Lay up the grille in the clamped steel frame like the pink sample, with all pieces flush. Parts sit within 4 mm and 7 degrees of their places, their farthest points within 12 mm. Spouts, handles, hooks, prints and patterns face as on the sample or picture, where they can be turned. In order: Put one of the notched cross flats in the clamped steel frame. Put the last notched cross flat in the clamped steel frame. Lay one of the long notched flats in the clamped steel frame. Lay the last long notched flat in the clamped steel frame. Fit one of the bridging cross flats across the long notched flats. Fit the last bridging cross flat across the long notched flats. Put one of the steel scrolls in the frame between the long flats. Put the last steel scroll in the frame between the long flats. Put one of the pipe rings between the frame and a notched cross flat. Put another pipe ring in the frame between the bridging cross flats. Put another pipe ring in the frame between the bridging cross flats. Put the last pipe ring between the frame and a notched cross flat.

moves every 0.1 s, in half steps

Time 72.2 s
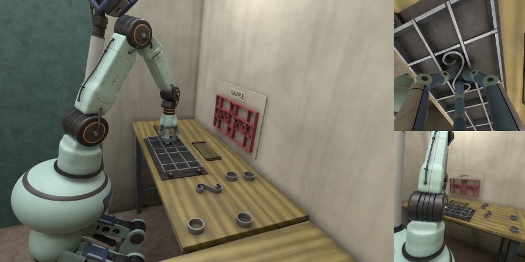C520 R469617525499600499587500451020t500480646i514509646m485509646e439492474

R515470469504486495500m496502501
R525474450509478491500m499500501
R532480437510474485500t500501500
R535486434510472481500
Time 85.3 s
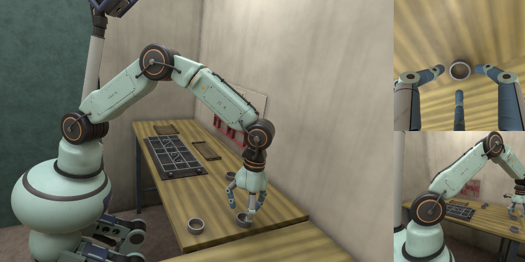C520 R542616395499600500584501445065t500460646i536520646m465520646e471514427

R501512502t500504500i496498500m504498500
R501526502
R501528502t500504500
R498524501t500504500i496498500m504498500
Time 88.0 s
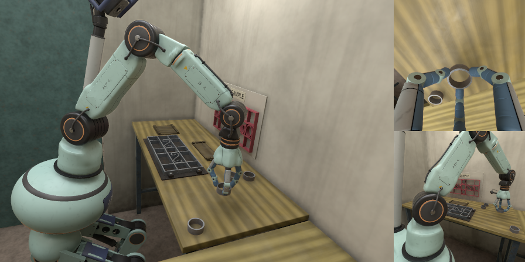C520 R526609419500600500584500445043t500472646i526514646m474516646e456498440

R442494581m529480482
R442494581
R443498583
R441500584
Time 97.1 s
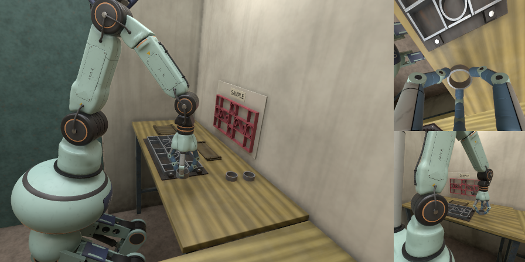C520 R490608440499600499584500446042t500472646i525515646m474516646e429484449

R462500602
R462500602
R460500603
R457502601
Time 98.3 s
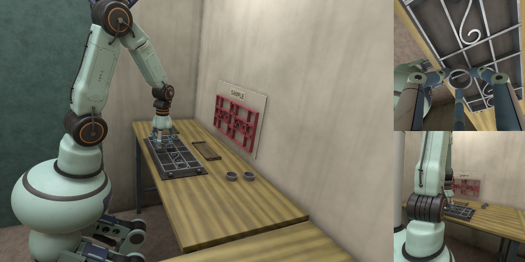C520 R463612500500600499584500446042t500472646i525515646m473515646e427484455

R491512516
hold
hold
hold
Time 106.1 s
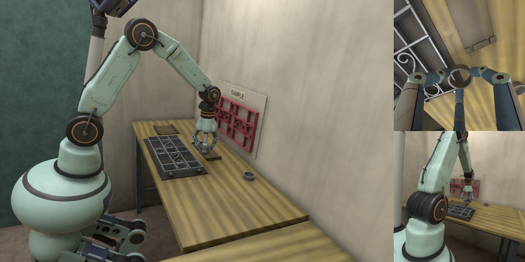C520 R511608490499600499584500445042t500473646i526515646m474515646e447493461

R424504573
R423510576
R431514569
R439516560
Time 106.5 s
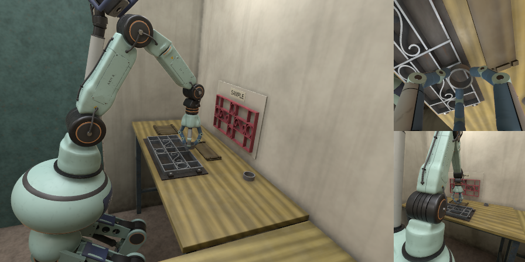C520 R495610506500600499584500445042t500473646i526515646m474515646e442491465

R458520541
R477520524
R488514511
hold
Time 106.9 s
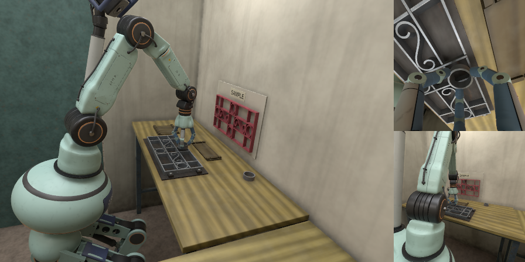C520 R488614512499600499584500445042t500473646i526515646m474515646e442492467

hold
hold
R501502502
R499504503
R499506503
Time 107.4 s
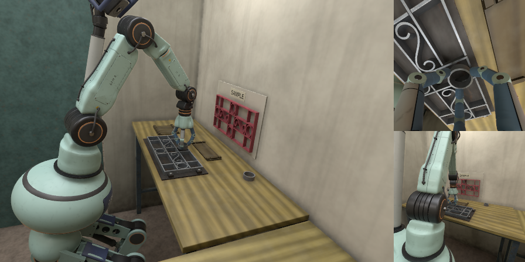C520 R488614513499600500584501445042t500473646i526515646m474515646e443492468

R498506501499500498500
R500506500
R500506500t500523490m531484483
R502508499
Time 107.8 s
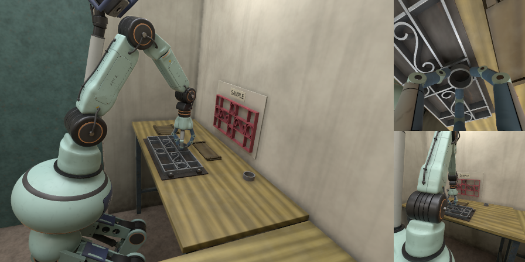C520 R488616513500600499584500445042t500473646i526515646m474515646e443493469

R500510500
R500506500
R500504500
hold
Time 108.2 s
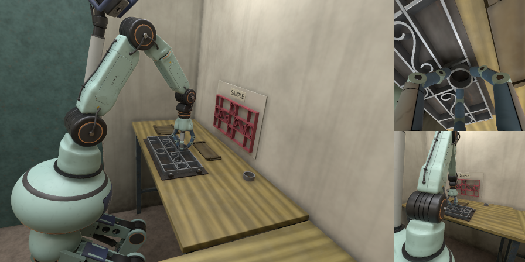C520 R488617513500600499584500445042t500473646i526515646m475516646e444493469

hold
hold
R500502500t500512496i483491493m516491493
R500504500t500499500i499500500m501500500
Rt500498500i502501500m498501500
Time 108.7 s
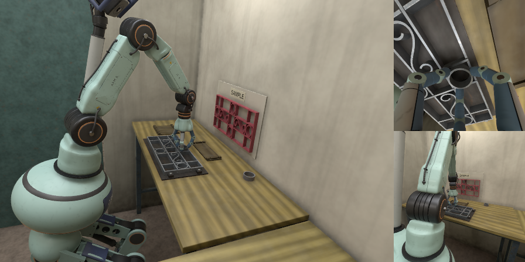C520 R488618513500600499584500445045t500471646i527516646m474516646e444493469

Rt500496500i503502500m497502500
R500498500t500490500i508505500m492504500
R500490500t500488500i509505500m490505500
R500480500i505503500m493503500
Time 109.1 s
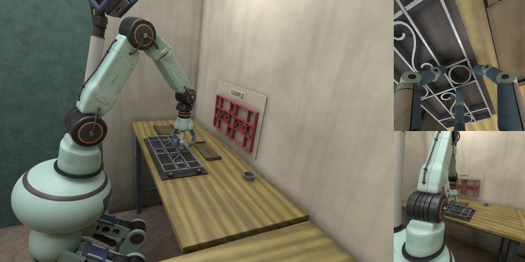C520 R488616513500600499584500445064t500461646i535520646m466520646e444493469

R501474497t500497500
R515472490503494496500t500500501m500500501
R533472477503488494500
R553476463507482487500
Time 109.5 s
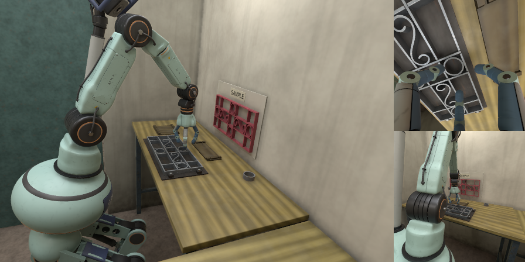C520 R493610509503600501587498450066t500459647i536521646m465521647e441491465

R565482451508478482500
R570488449508478477500
R566492450506478474500
R563494452504478470500
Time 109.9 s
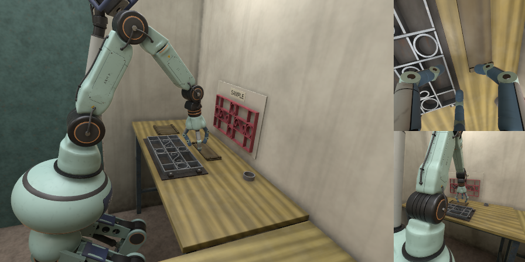C520 R508608499519598510593485465066t500459647i536521646m465521647e440489460

R562494455503480469500
R562498455500480470500
R566500453495478473500
R573500449489476483500
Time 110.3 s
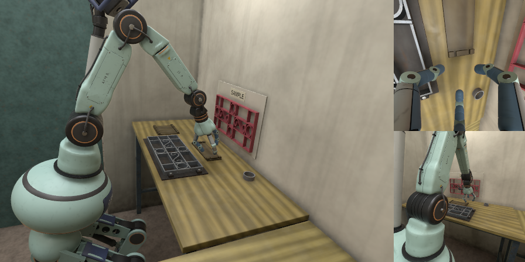C520 R523607489536592513592466481066t500460647i536521646m465521647e440489457

R575500450485478497500
R574502451482478510500
R572504452482478517500
R569504456482478521500
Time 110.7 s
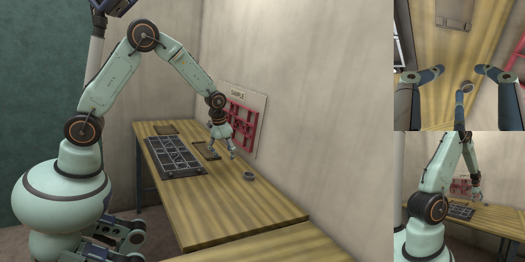C520 R538608478527596507596473501066t500460647i536521646m465521647e451495457

R568506457484478525500
R569508456486478525500
R573512454490478524500
R569518456494480522500
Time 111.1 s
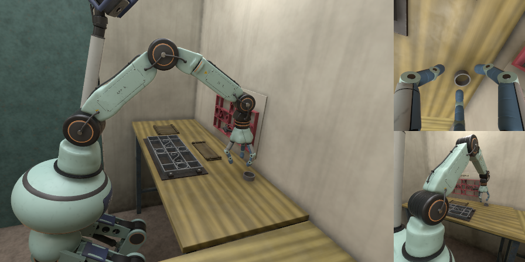C520 R553610468507600501598493519066t500460647i536521646m465521647e468508457

R562522460496482518500
R544524472497486511500
R527524483497490506500
R511512492
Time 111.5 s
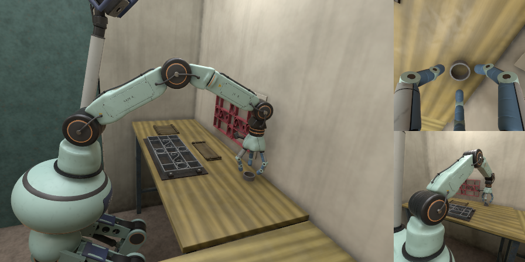C520 R561615463498600500596502528066t500460647i536521646m465521647e480522455

hold
R500500500
hold
hold
hold
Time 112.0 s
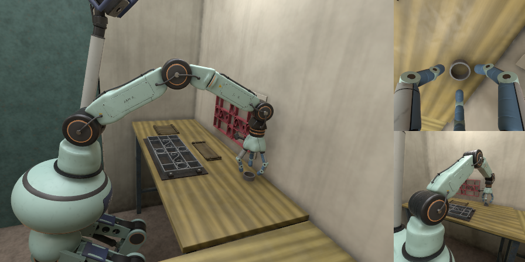C520 R561616463499600499596501528066t500460647i536521646m465521647e480523455

R500512500t500506500i496498501m505497500
R500526500
R500530500t500506500
R500524500t500506500i496497500m505497500
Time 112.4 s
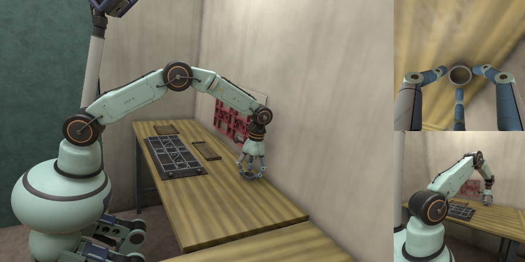C520 R561621463499600499596501528055t500466647i532519647m469518647e481524455

R500518500t500506500i495497500m505497500
R500512500t500506500i495497500m505497500
Rt500506500i495497500m505497500
Rt500502499i498499499m502499499
Rt500511496i487492495m513492495
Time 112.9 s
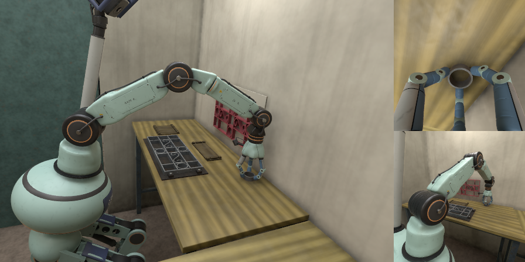C520 R561622463499600499596501528046t500471647i528516647m473516647e482525456

Rt500520491i475486488m525485487
Rt500527487i467481481m532481480
Ri468482482m532482481
Rt500525488
hold
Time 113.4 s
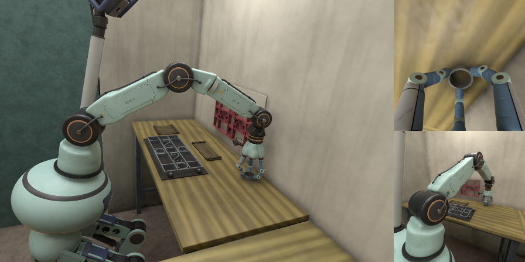C520 R561623463499600499596501528042t500473646i527515646m475515646e482525456

hold
R500496500
R500492500
R500480500
R497470504
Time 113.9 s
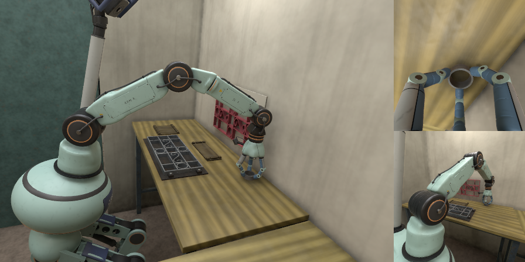C520 R561621463499600499596501528042t500473646i527515646m475515646e481525455

R486464512
R470462525
R448468542
R430474556
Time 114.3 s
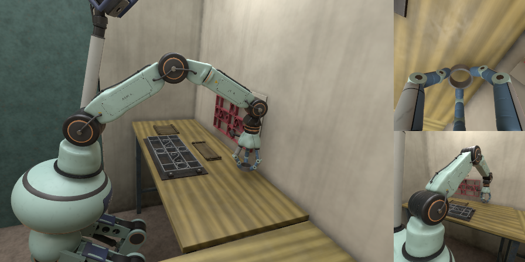C520 R555613468499600499596501528042t500473646i527515646m475515646e475517457

R423480564
R422484565
R420488566
R418490567
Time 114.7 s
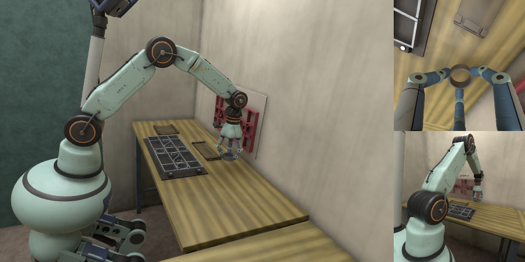C520 R538610482499600499596501528042t500473646i527515646m475515646e464505462

R418492567
R420494566
R420494566
R420496566
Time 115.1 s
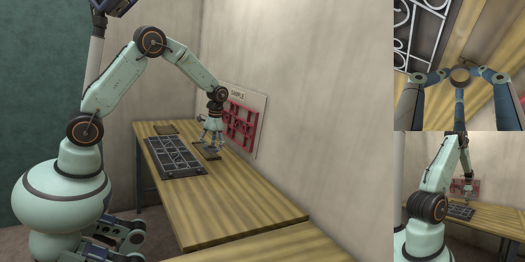C520 R520608497499600499596501528042t500473646i527515646m475515646e454498465

R422498565
R419498569
R418498567
R420502566
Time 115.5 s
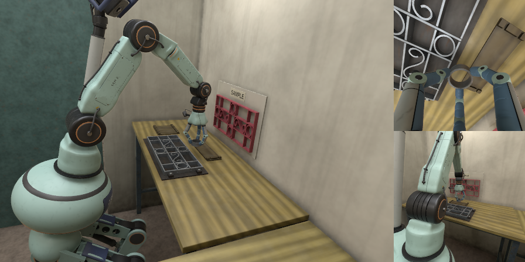C520 R502608511499600499596501528042t500473646i527515646m475515646e446494468

R420502566
R419502569
R418504567
R418506567
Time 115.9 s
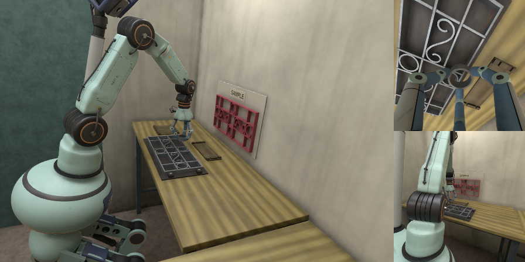C520 R484609526500600499596501528042t500473646i527515646m475515646e441493472

R418508567
R422510567
R429512559
R437514552
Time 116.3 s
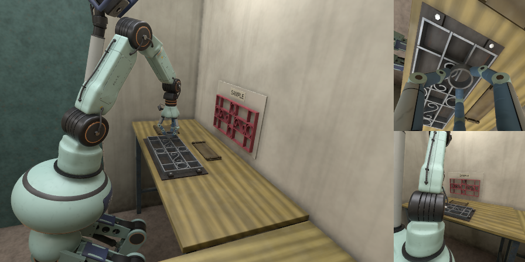C520 R467611540500600499596501528042t500473646i527515646m475515646e438494478

R455516538
R474514523
R488510511
hold
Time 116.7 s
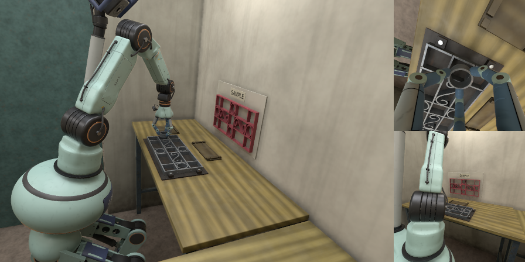C520 R460614545499600499596501528042t500473646i527515646m475515646e437495483

R500500500501500502500
R501498497t500524489i468483482
hold
hold
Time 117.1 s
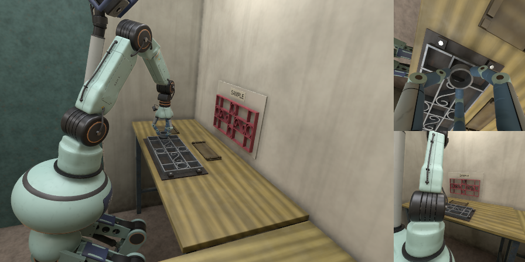C520 R460614545499600499596502528042t500473646i527516646m475515646e438495483

hold
R500502500
R500506500501500497500
R500508500
R499506498
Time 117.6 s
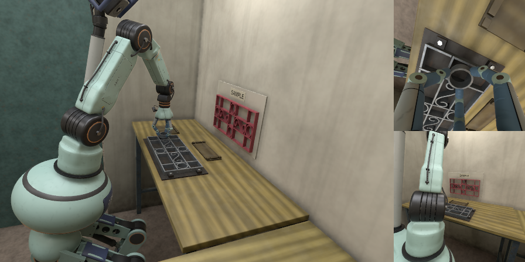C520 R460615545500600499596500528042t500473646i527516646m475515646e438495483

R500506500
R500508500
R500510500
R500510500
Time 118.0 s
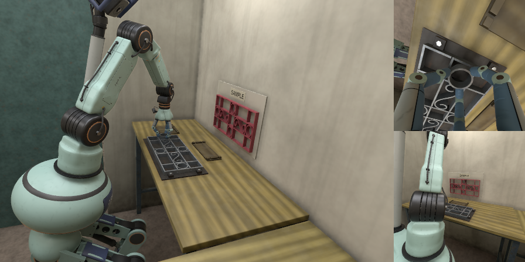C520 R460617545500600499596500528042t500473646i527516646m475515646e438496484

R500506500
hold
Rm532483481
R500500500
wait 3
R500502500t500518493i475487488m525487488
R500504500t500506498i491495497m509495497
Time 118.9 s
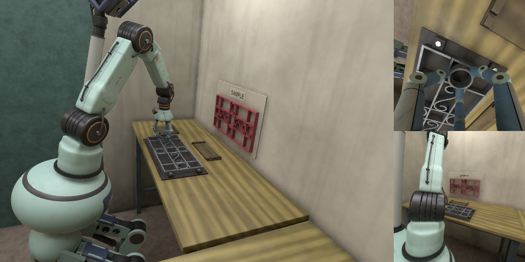C520 R460618545500600500596500528043t500473646i527516646m475515646e438496484

Rt500499500i501500500m499500500
Rt500497500i503502500m497502500
R500498500t500496500i504503500m496503500
R500492500t500489500i509506500m491505500
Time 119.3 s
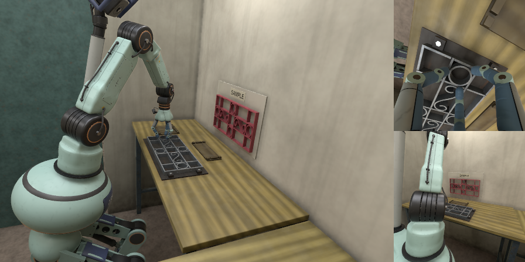C520 R460617545500600499596500528051t500469646i530518646m471517646e438496484

R500482500t500489500i507504500
R499474498t500493500i504502500
R497464495504500498500m498501500
R493456492511500494500
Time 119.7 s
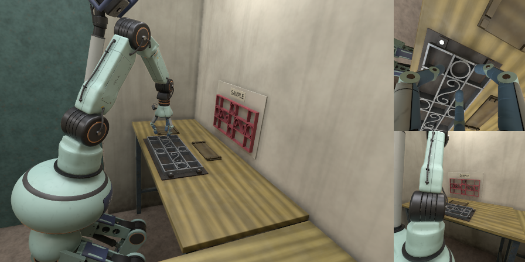C520 R460611545501600502596499528066t500460646i536521646m465521646e436494481

R487448480516500491500
R480440468519500490500
R477444462518500488500
R477452462517500489500
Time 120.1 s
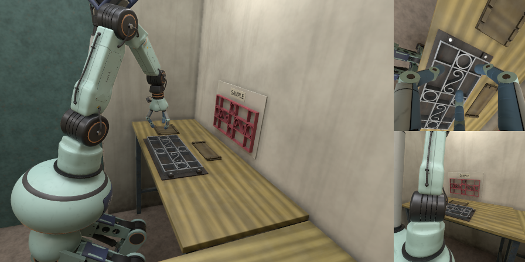C520 R456599538509598515595487527066t500460646i536521646m465521646e429486464

R481464469514500492500
R486476478509500495500
R493490488504500498500
hold
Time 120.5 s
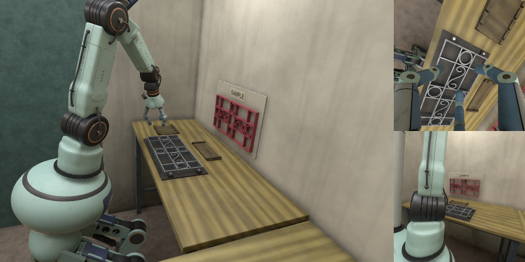C520 R454595534513597521595482527066t500460646i536521646m465521646e424483453

hold
hold
hold
hold
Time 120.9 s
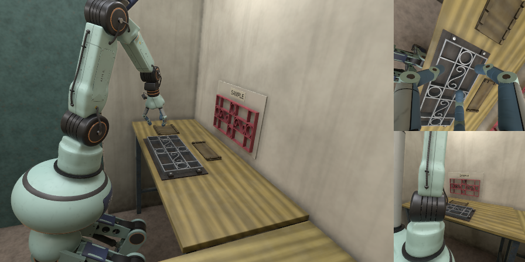C520 R454595534512597521595482527066t500460646i536521646m465521646e424483453

hold
hold
hold
hold
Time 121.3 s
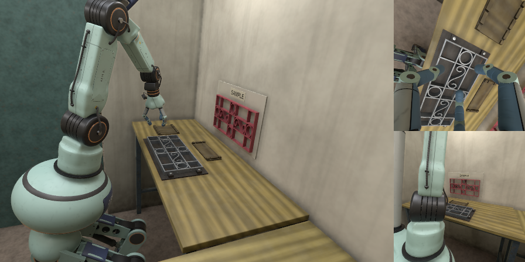C520 R454595534512597521595482527066t500460646i536521646m465521646e424483453

done
